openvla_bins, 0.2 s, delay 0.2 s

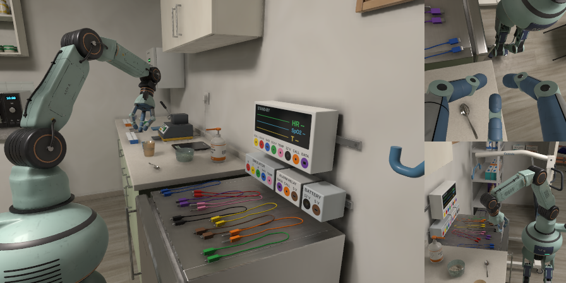R -310 -60 1149, -10 96 -26, -96 -3 27, 25, tips 0 -21 146, 17 10 146, -18 10 146. Base. Camera 483, 0 -97 -24

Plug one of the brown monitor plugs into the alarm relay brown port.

158 149 102 128 138 140 46 128 128 128 128 128 128 128 128 128 128 128 128
